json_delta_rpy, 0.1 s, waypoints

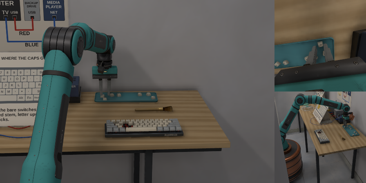R 783 463 801, 0 0 -100, -76 65 0, 22. Base. Camera -563 -982 1486, 69 64 -33, 68 -73 1

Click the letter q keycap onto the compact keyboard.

{"arm": {"position": {"x": -1.3, "y": -1.2, "z": -23.1}, "rotation": {"roll": 0.1, "pitch": 0.0, "yaw": -0.3}}, "base": {"forward": 0.4, "left": 0.1, "turn_left": 0.1}}
